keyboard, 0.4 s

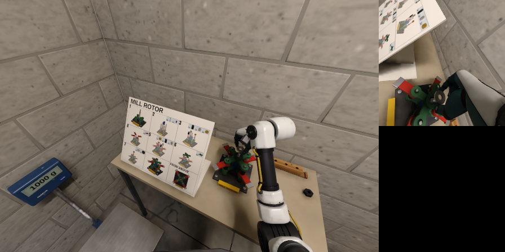R 225 505 435, 1 100 -1, -37 1 93, 16, tips 14 24 124, 15 67 126, 7 43 67, -10 42 60, -21 40 54. Base. Camera 696, 0 65 76, 100 0 0

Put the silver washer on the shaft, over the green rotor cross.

> d1 f4 s1 i2 l1 x15
